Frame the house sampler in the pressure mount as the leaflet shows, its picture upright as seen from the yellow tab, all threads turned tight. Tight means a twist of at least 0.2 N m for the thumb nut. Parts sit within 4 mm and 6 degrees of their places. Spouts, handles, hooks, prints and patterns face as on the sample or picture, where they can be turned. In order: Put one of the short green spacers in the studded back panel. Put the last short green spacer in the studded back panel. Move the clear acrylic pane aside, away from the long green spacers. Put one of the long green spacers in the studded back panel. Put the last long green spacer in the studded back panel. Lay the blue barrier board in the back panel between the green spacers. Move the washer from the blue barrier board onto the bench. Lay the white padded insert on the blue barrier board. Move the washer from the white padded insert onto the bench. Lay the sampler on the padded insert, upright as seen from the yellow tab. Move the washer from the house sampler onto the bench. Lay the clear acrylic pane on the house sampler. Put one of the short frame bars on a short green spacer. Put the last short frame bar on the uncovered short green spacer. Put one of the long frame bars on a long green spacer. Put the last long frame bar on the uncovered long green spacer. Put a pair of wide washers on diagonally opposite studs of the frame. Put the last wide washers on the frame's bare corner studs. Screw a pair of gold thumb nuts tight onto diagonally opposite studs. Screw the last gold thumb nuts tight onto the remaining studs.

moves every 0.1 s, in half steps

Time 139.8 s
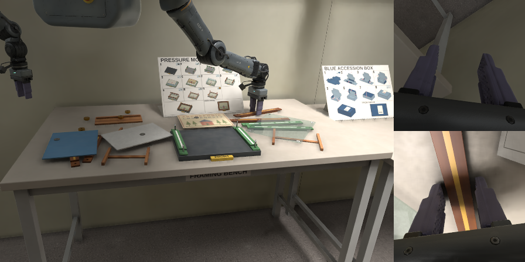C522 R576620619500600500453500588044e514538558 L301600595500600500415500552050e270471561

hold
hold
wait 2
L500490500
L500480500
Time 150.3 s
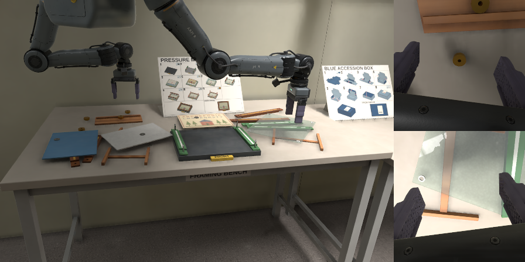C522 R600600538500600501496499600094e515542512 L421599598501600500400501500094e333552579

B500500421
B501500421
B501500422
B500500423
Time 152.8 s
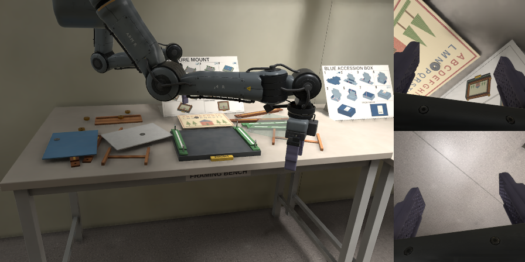C522 R569596444501600500542499591094e480546460 L482596582509600499429507571094e395558607

R502482601500478498500 L602486522502520487500
R504482601499478496500 L600482522502520489500
R507482602501480496500 L600482524502520491500
R509484602501480496500 L600482526504520491500
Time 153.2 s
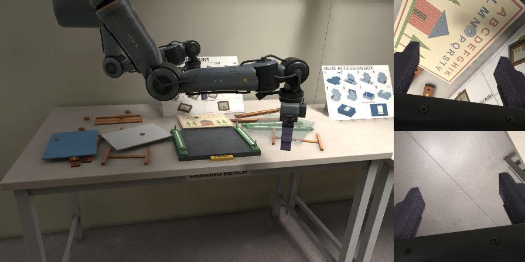C522 R570592467504600500527499596094e478548468 L505592587516599498442511581094e411561598

R509482602501478496500 L598482527504520491500
R506482601501478496500 L597482529503520495500
R503482603501480496500 L595482529504522499500
R503482603502480498500 L593480532504524501500
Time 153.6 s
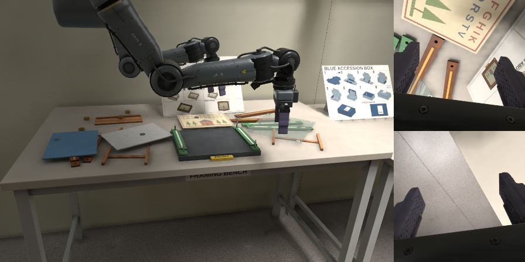C522 R571588490507600501511498599094e479547475 L527589594519598498457510590094e430558593

R500482602502478500500 L592480534505524503500
R496482602502478500500 L592480534505524507500
R496484600500480500500 L588482537506526511500
R497484596500480500500 L582482536504526511500
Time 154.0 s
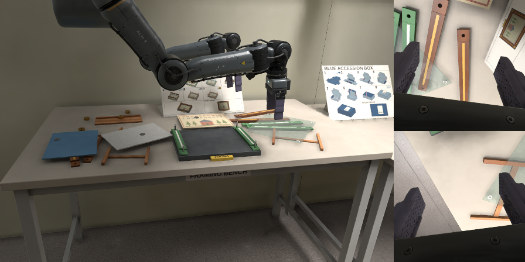C522 R571585510508600503496497600094e481544484 L545585600514599498472505596094e453549593

R496488576500484500500 L564486529503520508500
R497492549500490500500 L542490519503512506500
R496496523 L518498509501506504500
hold
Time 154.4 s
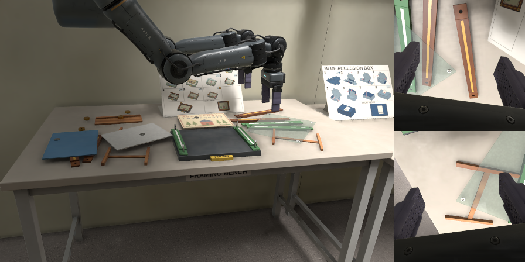C522 R570582525507600503486498599094e483541489 L557582606507600499485502599094e465540595

hold
hold
L500500500
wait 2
R502500500
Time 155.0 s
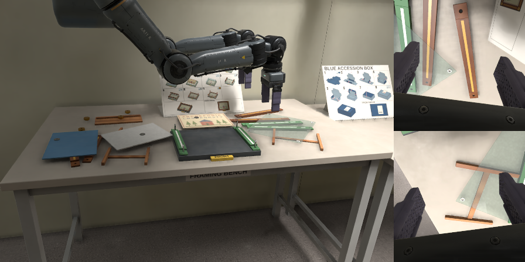C522 R570582525507600504486497599094e483541489 L557582606507600499486502599094e465540595

hold
hold
hold
R500502500
R500510500e500508502 L500510500e500510500
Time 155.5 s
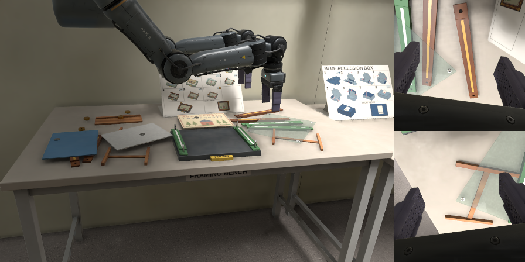C522 R570582525507600504486497599094e483541489 L557582606507600499486502599094e465540595

R500526500e500526502 L500526500e500526500
R498540500e500540500 L498540500e500540500
R498550500e498544500 L498548500e500544500
R500552500e498544500 L500552500e498544498
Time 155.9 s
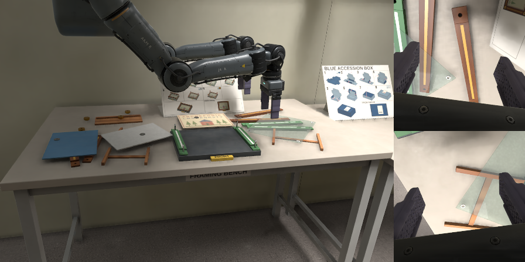C522 R570589525507600504486497599094e483548489 L557589606507600499486502599094e465547595

R500546500e500542500 L502546500e500542500
R500538500e500540502 L500538500e500540500
R502528500e500538502 L500528500e500538502
R500512500e500524502 L500514500e500524502
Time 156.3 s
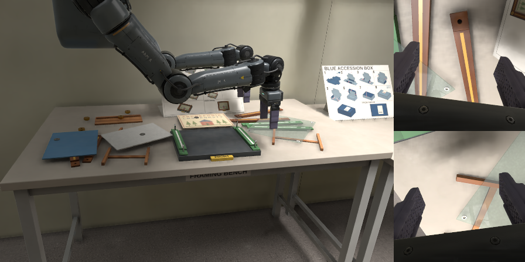C522 R570600525507600504486497599094e483558489 L557600606507600499486502599094e465557595

hold
hold
hold
hold
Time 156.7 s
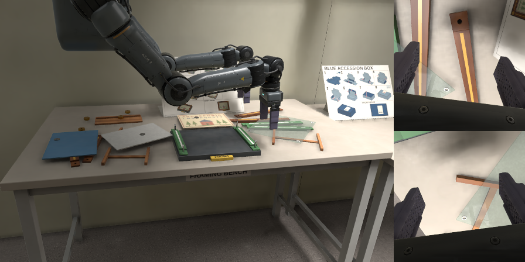C522 R570600525507600504486497599094e483558489 L558600606507600499486502599094e465557595

R519508505504500489500 L520506498500498488500
R544514508508502476500 L546512498499498474500
R569520512511504461500 L572520495499498460500
R588524516515504448500 L593524495498496445500
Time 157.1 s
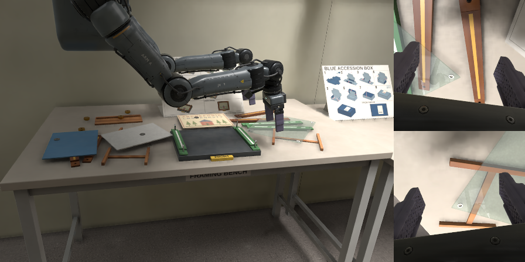C522 R579602527524597509486494599094e483559486 L567602606525597498485505599094e465558592

R599526520518506442500 L603526495499496439500e497502460
R599526520519506440500 L603526495499496439500
R586526517517504446500 L593524495500496445500
R568528514513504459500 L575526496500496453500
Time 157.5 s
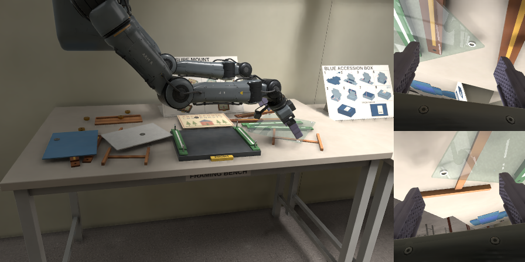C522 R600609531562577519486487598094e484559482 L589608605563577499486513598094e466557586

R538532507508502476500 L542532498499498472500
R511534502 L514536499
R498526502 L504528497
R499514508 L501516494
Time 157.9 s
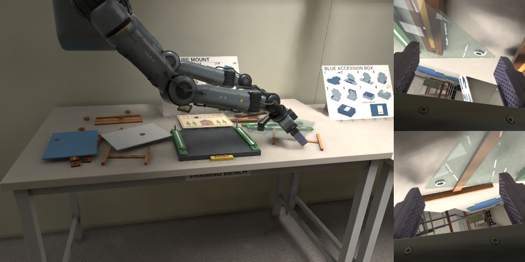C522 R604615532569569521486485598094e486558483 L594615605572569500487515598094e469554588

R500506510 L502504491
R500502510 L502500487
R498500511 L500500488
R498500511 L500502490
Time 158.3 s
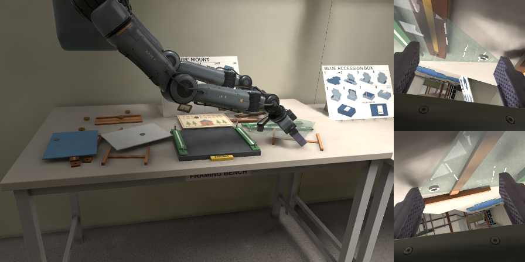C522 R604616534569569520486485598094e487557485 L595616603572569500486514598094e469554587

R498498513500500500500 L502500487
hold
L502500487498502498500
hold
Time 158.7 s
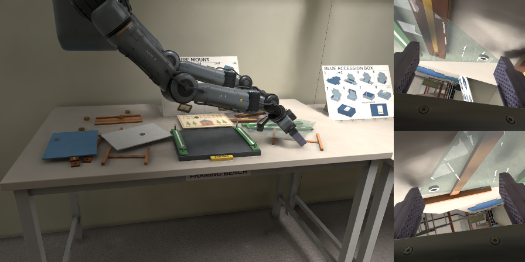C522 R604616534570569519487486598094e487557485 L595616603572569501486514598094e469554587

hold
R498484511 L500486488
R498468511 L500470488
R500458510 L502460487
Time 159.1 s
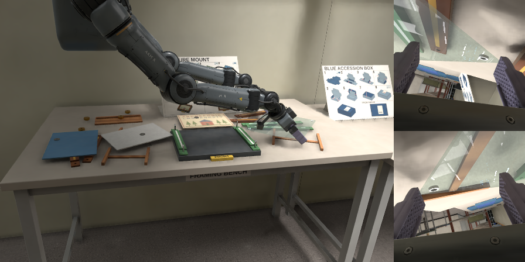C522 R604613534570569519487486598094e486557485 L594613603573569501486514598094e468555586

R500454510 L504456487
R498452513 L504454489
R499452514 L502456491
R501458518 L505462495
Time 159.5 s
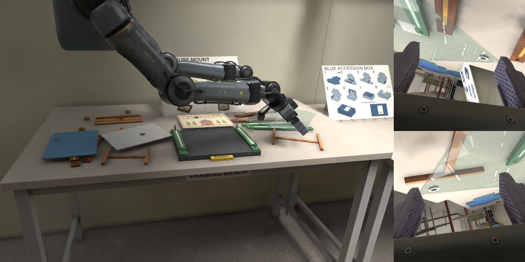C522 R604604534569569519487486598094e485558483 L595603603573569501485514598094e466556584

R504466522 L508470499
R502480520 L506480497
L503492493
hold
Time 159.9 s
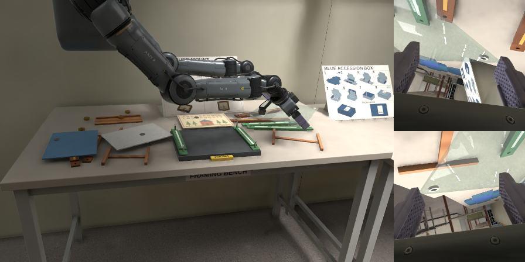C522 R605600536570569519487486598094e486558484 L595599605573569501486514598094e467556585

R498496511 L502500487
hold
B500499499
B501490490
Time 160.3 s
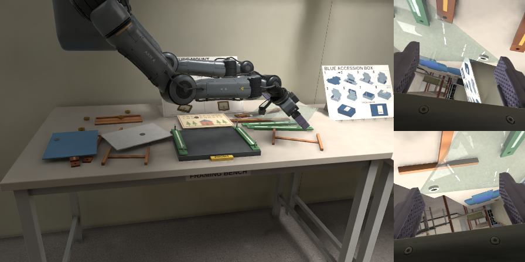C522 R605599535570569519487486598094e486558484 L595599605573569501486514598094e467556584

B502476474
B502464461
B503460457
B503467465
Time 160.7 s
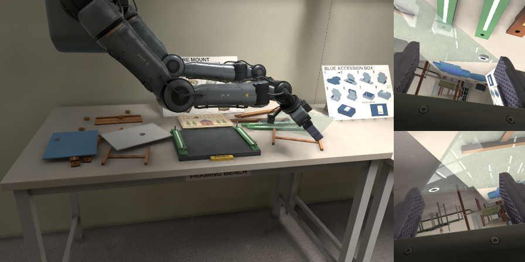C522 R609599501571569511498487599094e485558463 L606599571573568493496514599094e476555565

B501482482
hold
hold
hold
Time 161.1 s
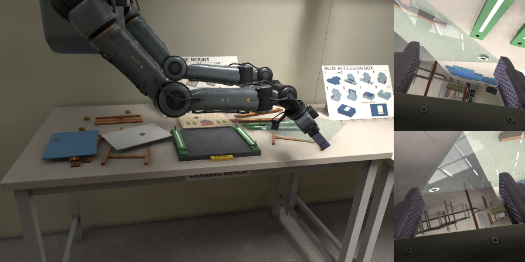C522 R608600492571569510500486599094e484558456 L608599562572569491499514599094e479556558

hold
hold
hold
hold
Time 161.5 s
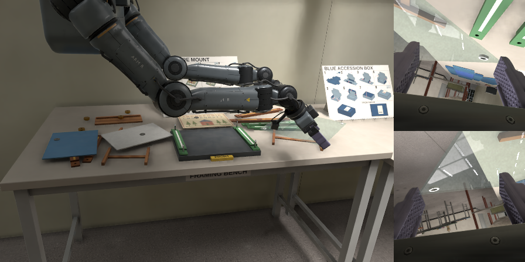C522 R608600491571569509501486599094e484558456 L608599561572569491499514599094e479556559

hold
hold
hold
R499498514 L499498486
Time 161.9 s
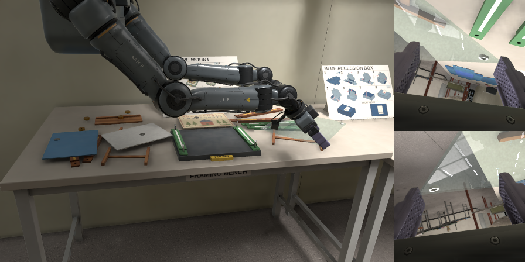C522 R608599491571569509501486599094e484558456 L608599561572569491499514599094e479556559

R499498516
L501500484
L501500484
hold
hold
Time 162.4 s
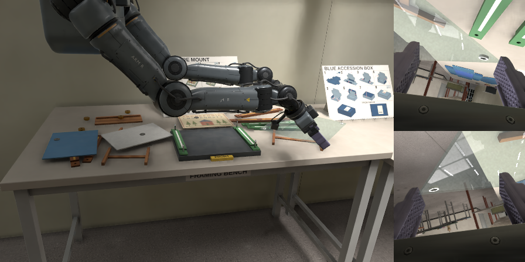C522 R608600491572569509501487599094e484558456 L608599561572569492499514599094e479556559

R499508518504498497500 L500512480496506501500
R500522522506498497500 L502528477
R500538524 L502542479
R500546524 L502552477
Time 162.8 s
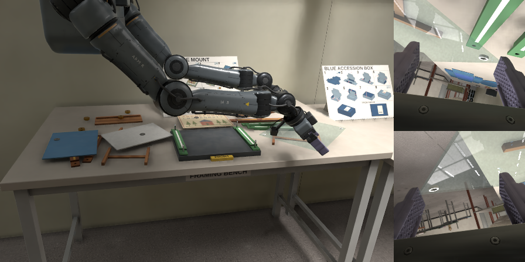C522 R609607491572569508502486599094e484557457 L609607561572569491499514599094e480555560

R500546522 L500550478
R498538523 L498542478
R498524523 L500528478
R500512522 L500516478
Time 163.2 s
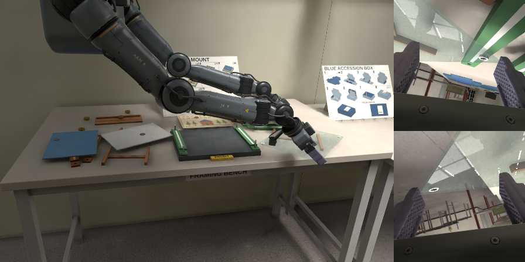C522 R608614491572569508502486599094e485556459 L609614561572569491499514599094e482553562

R500502522
L500502478
hold
hold
R499496518 L501500482
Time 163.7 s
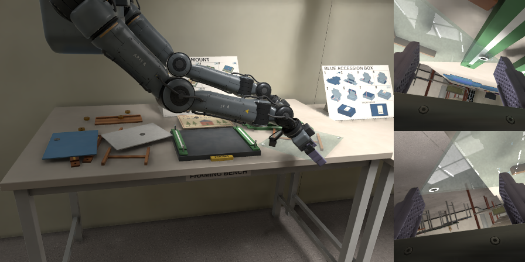C522 R609615491572569508502486599094e485556459 L609615561572569491499514599094e482553562

R501496514 L499500486
R500496512 L500498488
R500494510
R499494506 L501498492
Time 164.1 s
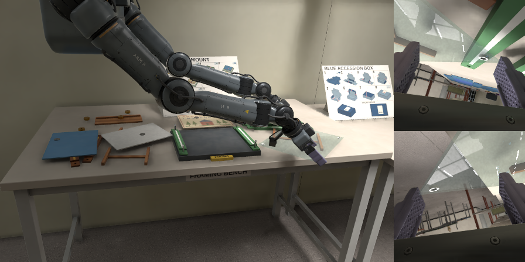C522 R609615491572568510501485599094e485556459 L609615561572569490500514599094e482553562

R501496504 L499498494
hold
hold
hold
R500496502 L502498500
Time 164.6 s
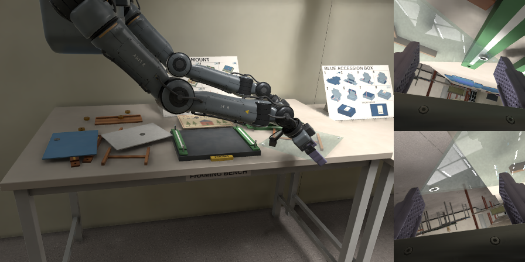C522 R609615491572568510500485599094e485556459 L609615561572569489501515599094e482553563

R500496498 L502498502
L500498502
hold
hold
hold
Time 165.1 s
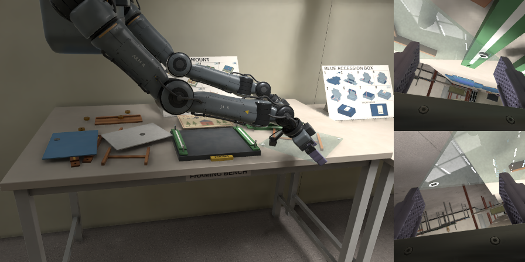C522 R608614491572568511500484599094e485556458 L609615562572569488501515599094e482553563

hold
hold
R500490500e500490498 L500490500e502488500
R500474500e500474498 L500474500e502472500
R502460500e500462498 L502458500e500462500
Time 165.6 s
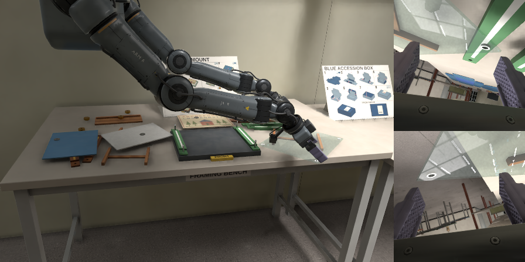C522 R608610491572568511500484599094e485554458 L609611562572569488501515599094e482550563

R502452500e498462498 L502450502e498462498
R500452500e498464498 L500452500e498464498
R498458498e498464498 L498460498e498462498
R500462498e500460500 L498462500e500460500
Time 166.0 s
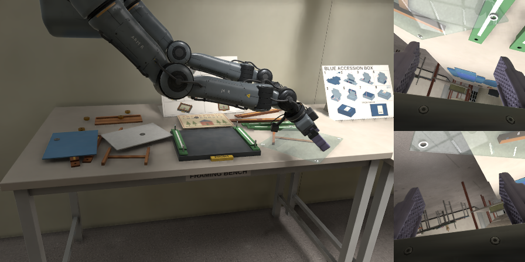C522 R608600491572568511500484599094e484545458 L609600562572569488501515599094e482542562

R500470500e502458502 L500470500e503456504
R500484502e502468502 L500484502e505466505
Re502488502 Le502486502
hold
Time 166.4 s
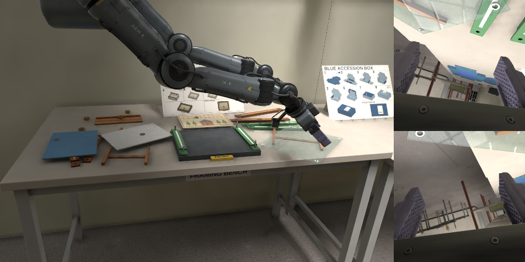C522 R609597491572568511500484599094e485539458 L609598562572569488501515599094e482535563

L500500498
hold
hold
R493502495499498504500 L493500505501502504500
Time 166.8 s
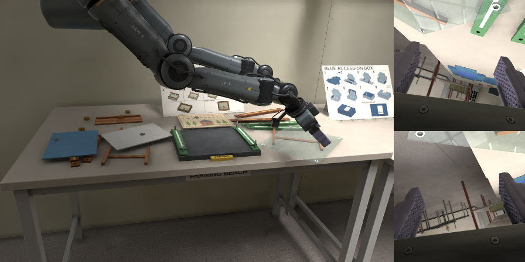C522 R608597491572569511500484599094e485539458 L609598562571569488501515599094e482535563

R482504491498498511500 L481500510502502512460
R455508488495498525500 L454506515505502528460
R424510485492498544500 L426508516508502545460
R406510485490496557500 L407508515512504555500
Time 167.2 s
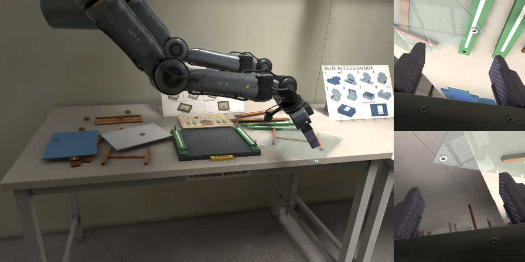C522 R596599488553585508501489599094e482542456 L596599565552585491500511599073e479538563

R399508484491494561500 L401506516513506559461
R399504484490496559500 L400506520511504559500
R400504486488496559500 L402504520511504559500
R419504489491496548500 L419502515511504547500
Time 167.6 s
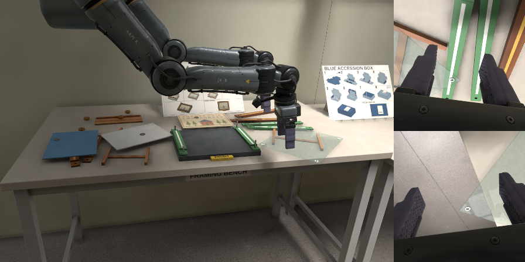C522 R574600484512599502500498600094e481542458 L575600568511599497501503600052e478539567

R446500492494498534500 L447500512508502533500
R469500496497498519500 L470502505504502520500
L490500502
hold
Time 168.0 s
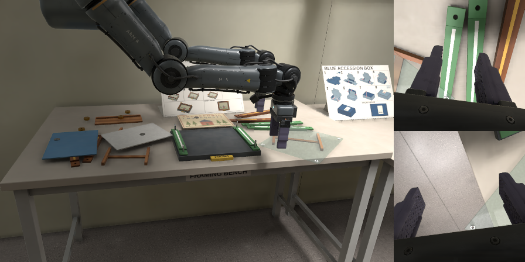C522 R569600483501600500499500600094e481542460 L569600569500600500502500600041e479538569

hold
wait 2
B500501498
B499502490
B498504478
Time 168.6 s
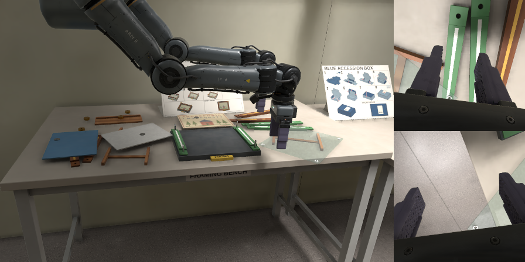C522 R568600481501600500501500600094e480541460 L570600567500600500504500600041e480538568

B496507465
B495509454
R498500500 B494511444
B494513436
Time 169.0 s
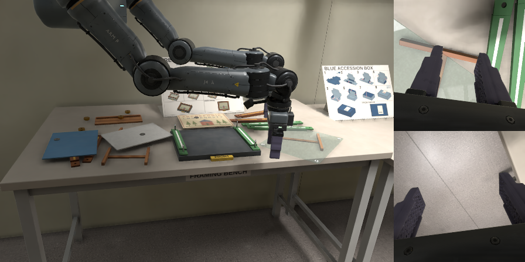C522 R559600462501600500517500599094e471542455 L575600546500600500519500598041e485538563

B494514431
B493514428
B493514427
B493514429
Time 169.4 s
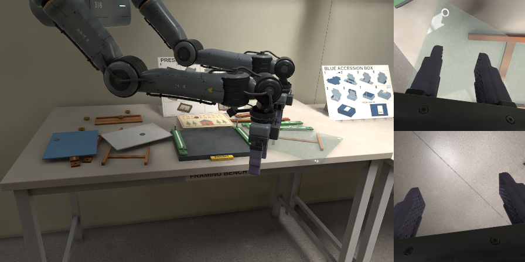C522 R542600437501600500538499592094e455542450 L576600516499600500541500591041e493538552

B494513433
B494512439
B495511448
B496508458
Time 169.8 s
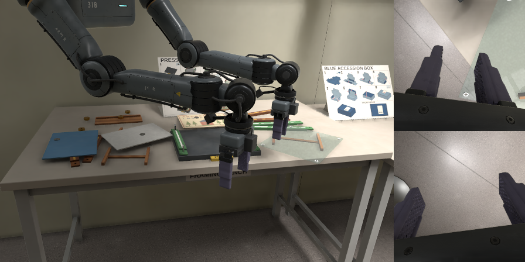C522 R525600420501600500554499584094e440542449 L572600492500600500556500583041e497538542

B497506470
B498503482
hold
hold
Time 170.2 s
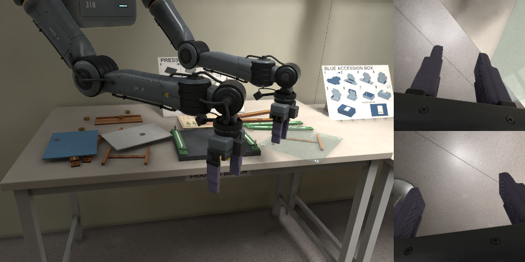C522 R520600417501600500558500581094e435542449 L571600486500600500560500580041e497538538

hold
hold
hold
L504500522500494500500
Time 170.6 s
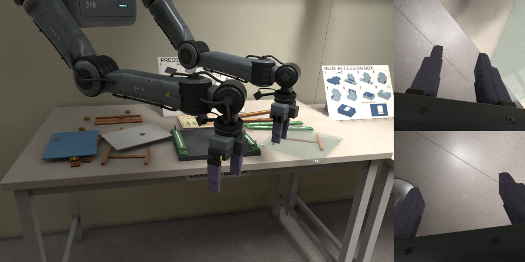C522 R520600417501600500558500581094e435542449 L571600486500600500560500580041e497538538

L511500549500488500500
L516500578500482500500
L520500596500476500500
L521502604500474500500
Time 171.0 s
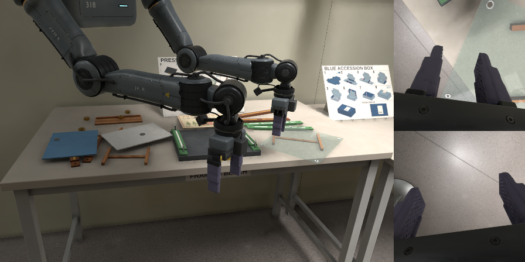C522 R520600417501600500558500581094e435542449 L575600505500600500546500589041e496544547

L521502606500472500500
L520500606500472500500
L521500606502474500500
L521500606502474500500
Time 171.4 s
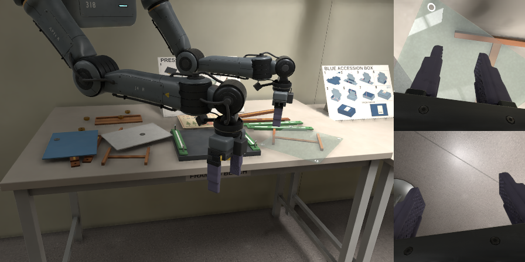C522 R520600417501600500558500581094e435542449 L579600529500600500527500596041e494548557

L521500606500474500500
L521502606500474500500
L521502604500474500500
L521500604500472500500
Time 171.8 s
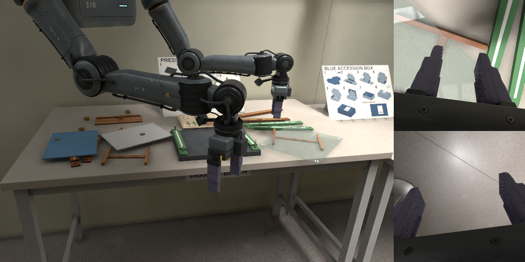C522 R520600417501600500558500581094e435542449 L584600552500600499506501600041e495549566

L521500606502472500500
L521500606502474500500
L520500600500476500500
L516500576500480500500
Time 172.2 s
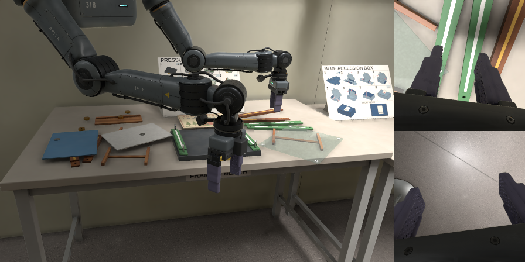C522 R520600417501600500558500581094e435542449 L588600575500600499486501599041e498547573

L512500553500486500500
L505500526
hold
L500500498502500500500
